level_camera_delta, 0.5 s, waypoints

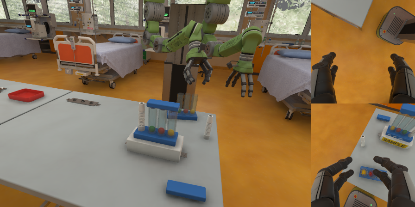R 206 215 744, 9 81 -58, -99 0 -16, 50, tips 18 -33 147, 18 33 147, -18 33 146, -18 -33 146. L 439 278 831, -1 100 -1, -13 1 99, 126, tips 18 74 147, 18 -74 147, -18 -74 147, -18 74 147. Base. Camera 415, 2 41 91, 100 -5 0

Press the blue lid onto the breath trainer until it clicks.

R500500500500500500499t500500500i500500500r500500500 L500500500 B518487555
